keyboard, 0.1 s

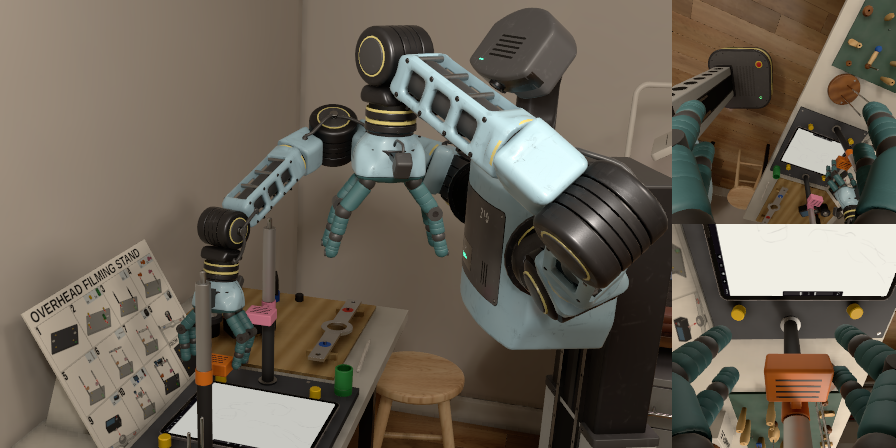R -185 636 1280, -5 98 -17, 96 0 -27, 76, tips 19 -47 131, 19 45 131, -19 46 131, -19 -46 131. L 69 308 937, 0 100 0, -99 0 -11, 112, tips 19 66 131, 19 -66 131, -19 -66 131, -19 66 131. Base. Camera 820, 1 29 96, 100 -4 0

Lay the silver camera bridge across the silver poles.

R> d2 r1 s1
